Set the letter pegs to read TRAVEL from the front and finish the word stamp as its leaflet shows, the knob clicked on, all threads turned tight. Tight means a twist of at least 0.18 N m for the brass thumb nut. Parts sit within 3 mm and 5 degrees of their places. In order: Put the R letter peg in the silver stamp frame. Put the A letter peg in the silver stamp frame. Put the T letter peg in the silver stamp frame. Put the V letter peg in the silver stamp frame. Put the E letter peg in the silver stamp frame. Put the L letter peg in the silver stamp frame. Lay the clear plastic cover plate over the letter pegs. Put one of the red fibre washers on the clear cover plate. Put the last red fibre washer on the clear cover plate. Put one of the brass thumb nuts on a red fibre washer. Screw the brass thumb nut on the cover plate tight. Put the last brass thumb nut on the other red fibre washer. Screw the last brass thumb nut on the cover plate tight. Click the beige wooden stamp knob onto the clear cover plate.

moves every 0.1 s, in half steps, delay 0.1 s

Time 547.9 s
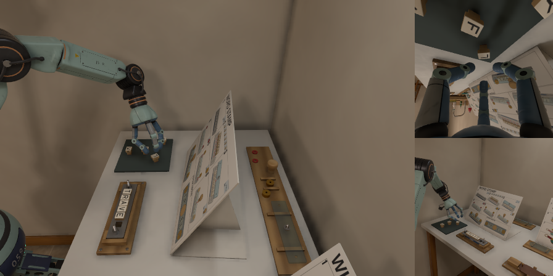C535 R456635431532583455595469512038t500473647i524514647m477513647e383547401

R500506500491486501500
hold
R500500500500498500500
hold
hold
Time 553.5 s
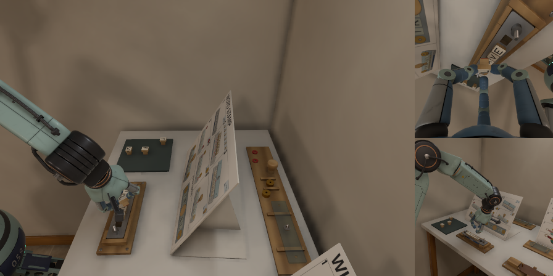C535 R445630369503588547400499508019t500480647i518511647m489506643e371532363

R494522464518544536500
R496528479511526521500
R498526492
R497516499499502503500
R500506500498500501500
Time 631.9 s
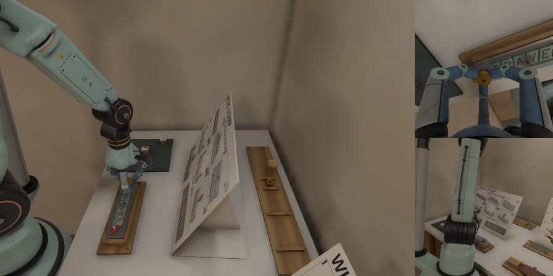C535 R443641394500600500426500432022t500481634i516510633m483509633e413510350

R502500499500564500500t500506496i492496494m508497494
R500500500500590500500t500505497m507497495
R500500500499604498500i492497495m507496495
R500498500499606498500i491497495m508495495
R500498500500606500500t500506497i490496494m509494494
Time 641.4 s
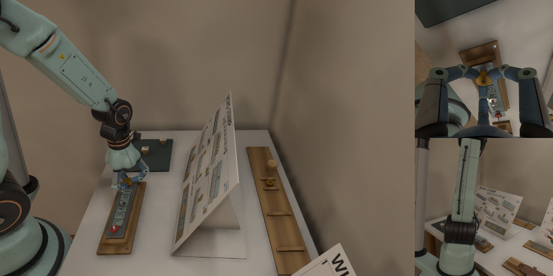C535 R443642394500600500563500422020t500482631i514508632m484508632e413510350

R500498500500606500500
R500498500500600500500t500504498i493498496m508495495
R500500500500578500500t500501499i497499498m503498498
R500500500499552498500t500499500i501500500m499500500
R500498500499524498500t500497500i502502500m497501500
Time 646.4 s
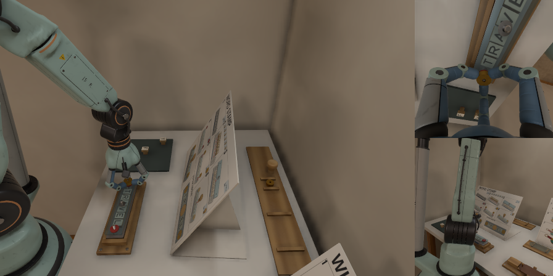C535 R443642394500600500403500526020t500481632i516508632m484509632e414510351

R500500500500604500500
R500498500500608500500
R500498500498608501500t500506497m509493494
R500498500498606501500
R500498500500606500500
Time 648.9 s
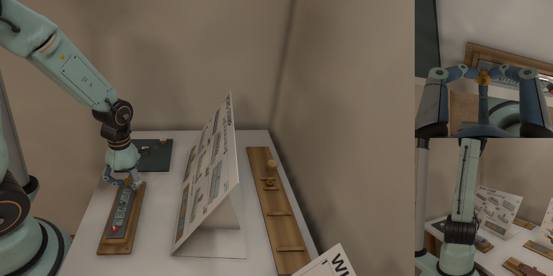C535 R443642394499600500473500404021t500481632i516508632m483508633e414510351

R500500500
Rt500498500i502502500
R500500500500496500500i501502500m499502500
R500500500500484500500
R500502500501464502500i501501500
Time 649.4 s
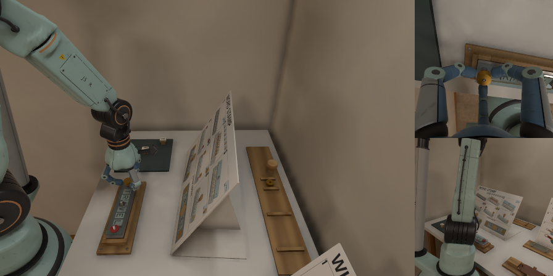C535 R443642394500600500470500405030t500477632i520511632m479510633e413510351

R500502500501434502500
R500500500500408500500t500499500
R500500500500398500500
R500500500500394500500
R500500500500394500500
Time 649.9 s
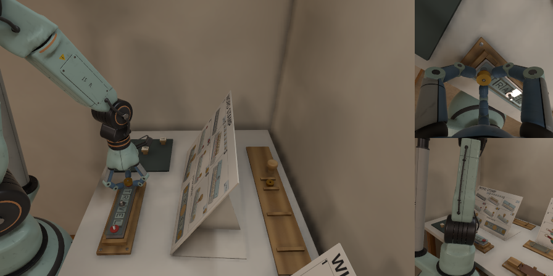C535 R443642394500600500534500406032t500476632i521512632m479512633e414510351

R500500500500394500500
R500500500500394500500
R500500500501394502500
R500500500501396502500
R500500500500394500500
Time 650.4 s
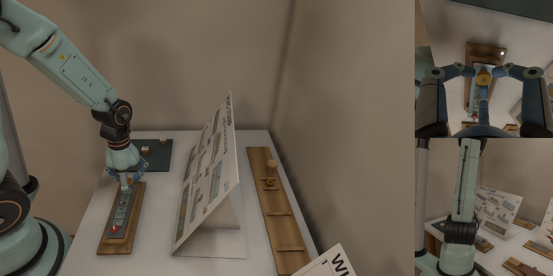C535 R443642394500600500597500477032t500476632i521512632m479512633e414510351

R500500500500394500500
R500500500500396500500
R500500500500396500500
R500500500500396500500
R500500500500394500500
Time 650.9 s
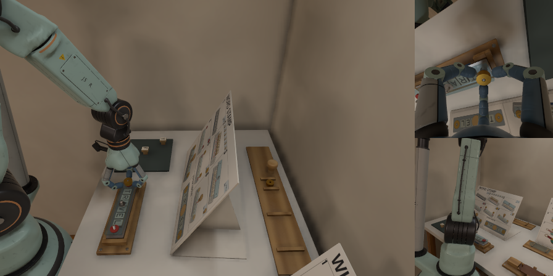C535 R443642394500600500573500568032t500476632i521512632m479512633e414510351

R500500500500394500500
R500500500500394500500
R500500500500394500500
R500500500500396500500
R500500500500396500500
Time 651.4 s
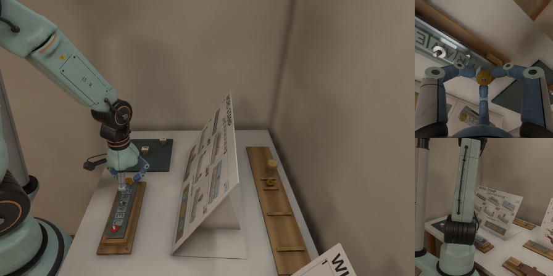C535 R443642394500600500483500598032t500476632i521512632m479512633e413510351

R500500500500396500500
R500500500500396500500
R500500500500394500500
R500500500500394500500
R500500500500396500500
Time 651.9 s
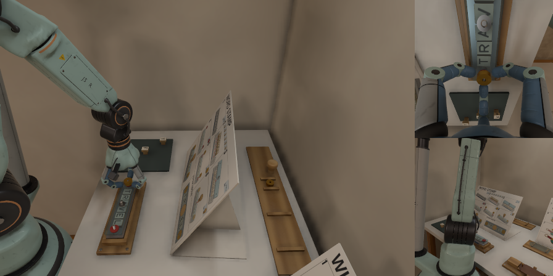C535 R443642394500600500408500539032t500476632i521512632m479512633e414510351

R500500500500396500500t500505501i496498500m505498500
R500500500500394500500
R500500500500398500500t500505500i496498500m505498500
R500500500500422500500t500504500i496498500m505497500
R500500500500450500500t500504500i496497500m501500500
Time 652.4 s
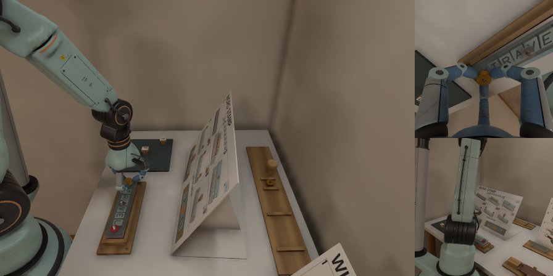C535 R443642394500600500416500446024t500480633i517510632m483510633e414510351

R500500500500476500500t500499500i499499500m502499499
Rt500505495i491494493m511495492
Rt500511491i484490487m518491486
Ri484490487m519491486
R502498499500502500500m517492488
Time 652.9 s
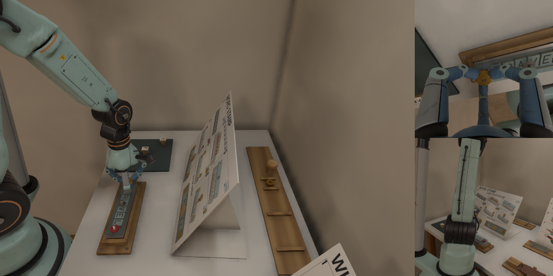C535 R442642394500600500431500428019t500482631i515509632m484508632e414510351

R502498499500516500500t500510494m516493489
R502498499500536500500
R500500500500564500500t500512492i482490486m518492487
R500500500500590500500t500513491i480489484m520490485
R502498499500602500500t500515489i478488481m522489482
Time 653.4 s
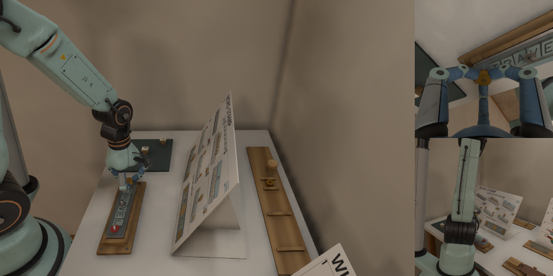C535 R443642394500600500414500449018t500483631i516508631m485508631e414510351

R501498497500602500500t500515490m521489483
R501498497500602500500
R499500498500602500500
R499500498500604500500
R500498500500602500500
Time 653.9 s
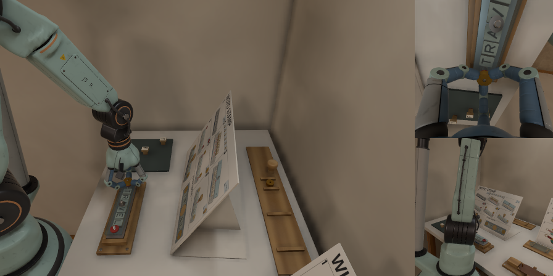C535 R443642394500600500409500541018t500483631i516509631m486507631e414510351

R502498499500604500500
R500498500500602500500
R500500500498604501500
R500500500498602501500
R500498500500602500500
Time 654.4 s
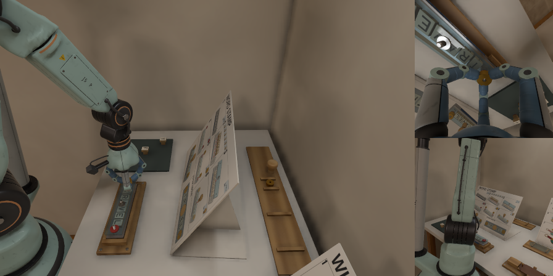C535 R443642394500600500482500598018t500483631i516508631m486507631e414510351

R500498500499604498500
R500498500499602498500
R500498500500602500500
R500498500500602500500
R500498500500604500500
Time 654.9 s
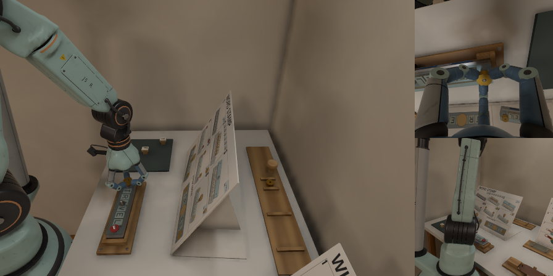C535 R443642394500600500569500572018t500483631i516508631m486507631e414510351

R500498500500602500500
R501498502500602500500
R501498502500602500500
R501498502499600498500
R501498502499582498500
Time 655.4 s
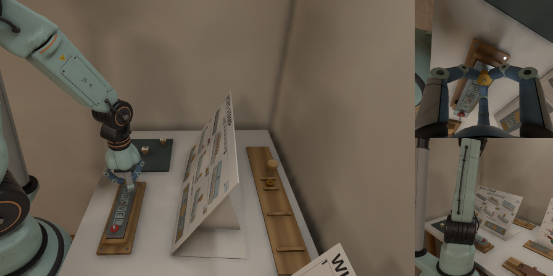C535 R443642394500600500599500483018t500483631i516508631m486507631e414510351

R501500502500568500500
R501500502500558500500
R501498502500558500500i477489481m521490484
R500498500500558500500
R502498499500558500500
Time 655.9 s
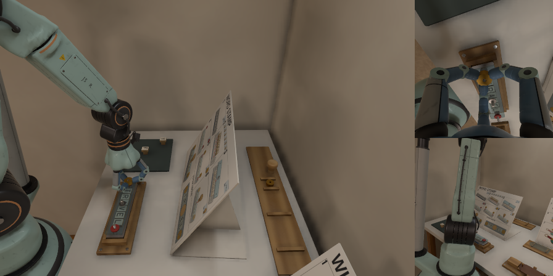C535 R442642394500600500568500427018t500483631i516508631m486508631e414510351

R502498499500558500500
R502498499500558500500
R502500499500558500500
R502500499499558498500
R502500499499560498500
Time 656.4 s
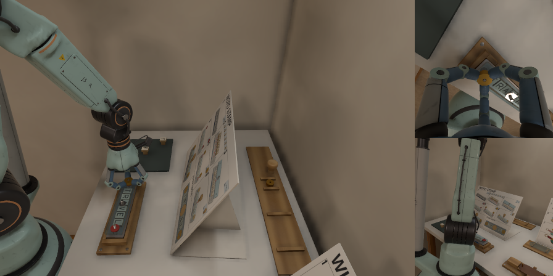C535 R442642394500600500521501402018t500483631i517507631m487509631e414510351

R500500500500498500500
Rt500514491i474492479m517486485
hold
hold
hold
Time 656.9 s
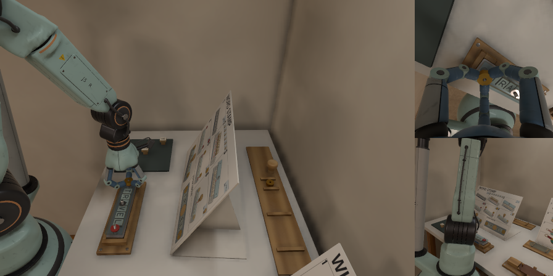C535 R442642394500600500510500401018t500483631i517507632m488508631e414510351

R502500499500512500500
R502500499500524500500
R502500499500528500500
R502500499500528500500i474492479
R502500499500518500500
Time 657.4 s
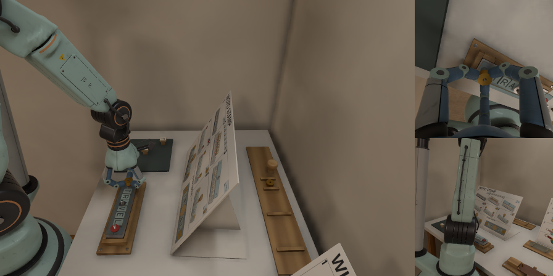C535 R442642394500600500497500400018t500483631i518507632m488509631e414510351

hold
hold
R502500499500508500500
R502500499500514500500t501514491i473492478m517486485
R502500499500516500500
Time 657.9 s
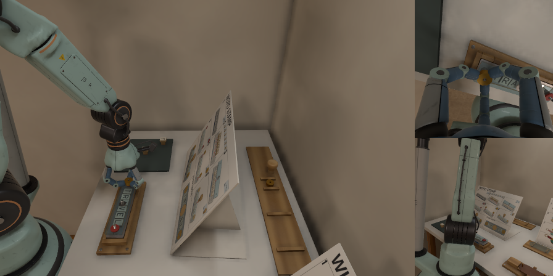C535 R442642394501600500487500401018t500483631i517507632m488509631e414510351

R502500499501516502500
hold
R502498499500504500500
hold
hold
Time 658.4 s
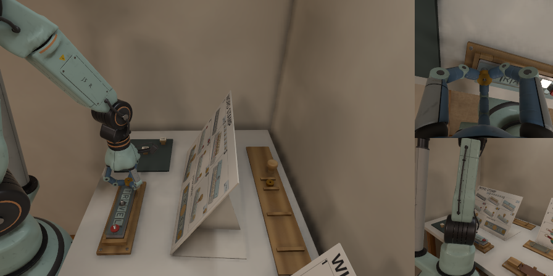C535 R442642394500600500477500403018t500483631i517508631m487508631e414510351

R502500499500510500500
R502500499500518500500
R502500499500522500500t501514491i473493478
R502500499500520500500
R501500497500514500500
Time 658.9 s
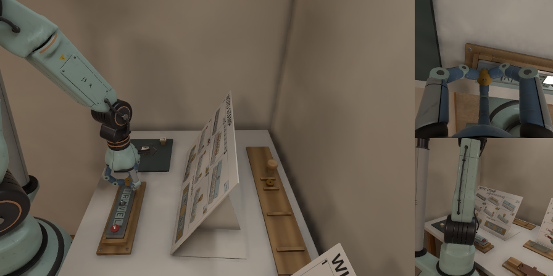C535 R442642394500600500468500405018t500483631i517508631m487508631e414510351

hold
hold
R502498499
R500500500500500500500
hold
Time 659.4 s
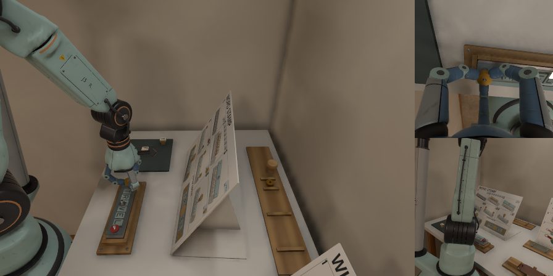C535 R442642394500600500463500407018t500483631i517508631m487508631e414510351

Rt501514491m517487486
hold
R500500500500500500500
hold
hold
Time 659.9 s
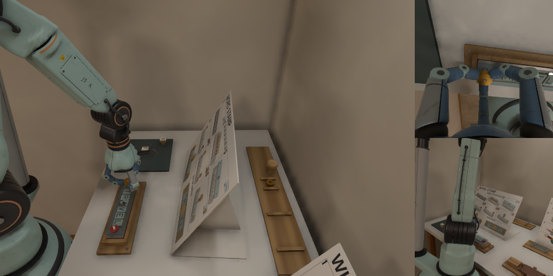C535 R442642394500600500464500407018t500484631i516509631m486507632e414510351

hold
Rt501513491i475491478
Rt500506496i486495491m509494494
Rt500499500i499500500m501500500
Rt500498500i501501500m499501500
Rt500496500i503502500m497502500
Rt500493500i505504500m492504500
Rt500492500i506505500m492505499
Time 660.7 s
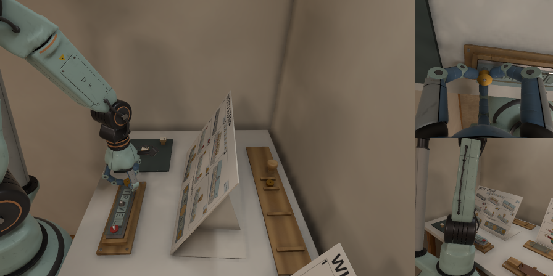C535 R442642394500600500463501407024t500480631i519510632m483509633e414510351

Rt500496501i503502501m494504500
Ri500501501m498502500
R500492500500502500500
R502476499m501500500
R509454495
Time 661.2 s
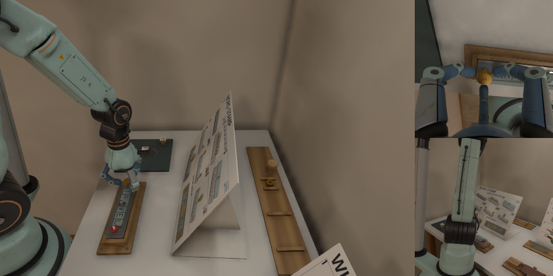C535 R442641394500600500462500407036t500475632i522513633m477513632e413510350

R517436490t500499500i501500500m500500501
R535424481t500497500i502501500m498501500
R557420470
R569422463
R574422459
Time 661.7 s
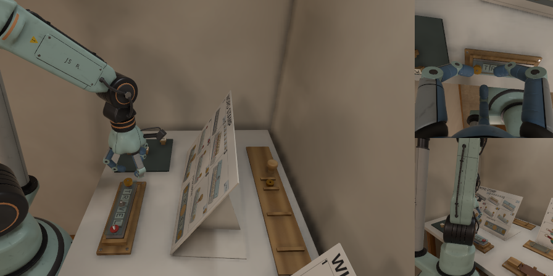C535 R452622389500600501462501407039t500472633i524514633m476514632e404507340

R575422458498498501500
R576424460497494499500
R580428462496488500500
R584432465496480500500
R589436466494470499500
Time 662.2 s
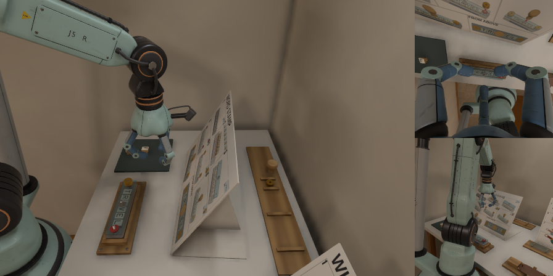C535 R472601378499600500468500405040t500472633i524514633m476514632e401507340

R592438467492462498500
R596442469491454501500
R598446472489450502500
R600446471489448502500
R598446472490448504500
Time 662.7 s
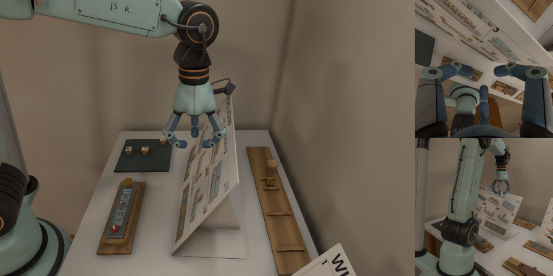C535 R497584370500600493508493401040t500472633i524514633m476514632e414510346

R598448472490448504500
R600448471490446504500
R595450475491450505500
R589454476491454505500
R568466481493464504500
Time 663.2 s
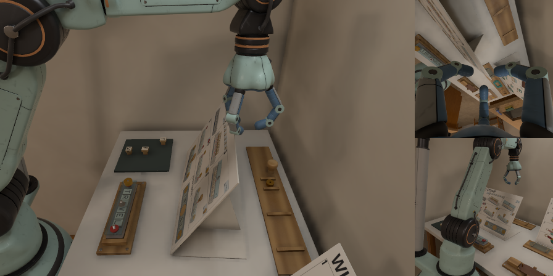C535 R523570362500599486553488416040t500472633i524514633m476514632e437519351

R547482488495476503500
R525492494497486502500
hold
hold
hold
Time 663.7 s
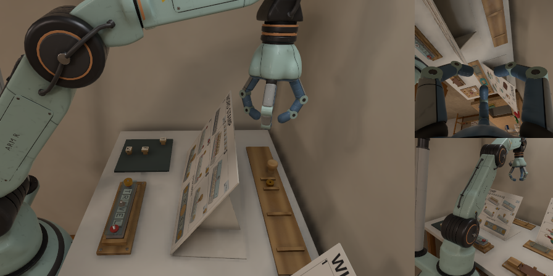C535 R531565360500599483566487426040t500472633i524514633m476514632e450528353

B500501500
B500505500
B501511500
B501517500
B501522500
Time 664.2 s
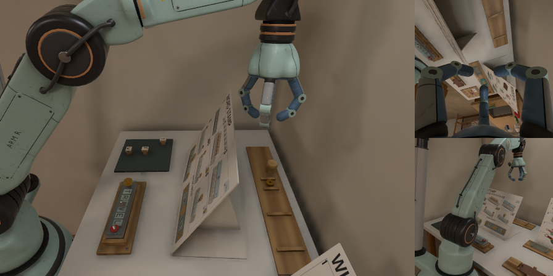C535 R531566362500599483566487426040t500472633i524514633m476514632e449528355

B501526500
B501529500
B501533500
B501535499
B501536499
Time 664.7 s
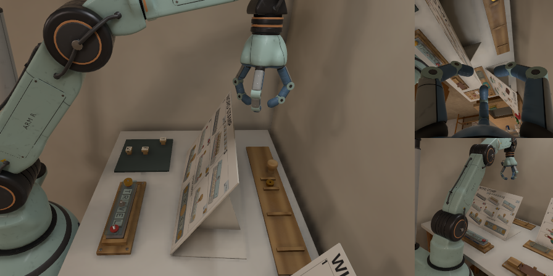C535 R529566378500599483566487426040t500472633i524514633m476514632e447528369

B502536500
B502536500
B501535500
B501533500
R499500498 B501530500
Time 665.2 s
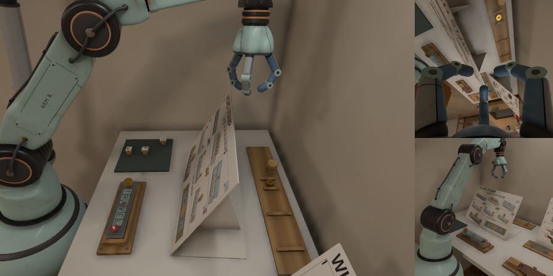C535 R527566397500599483566487426040t500472633i524514633m476514632e445528389

B501526500
B501522500
B501518500
B501513500
B500507500
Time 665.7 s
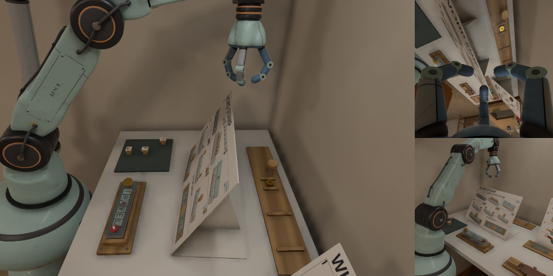C535 R525566410500599483566487426040t500472633i524514633m476514632e444528402

hold
hold
hold
R501500502
hold
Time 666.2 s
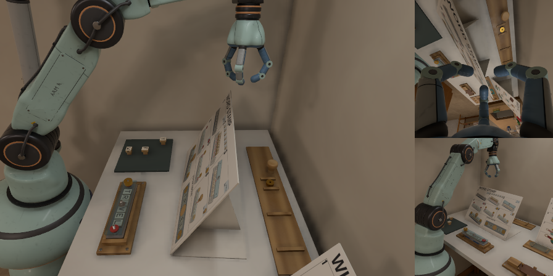C535 R525566410500599483566487426040t500472633i524514633m476514632e443528404

hold
hold
R508508498500498500500
R517520497500496500500
R535544495498494501500
R550564493498490501500
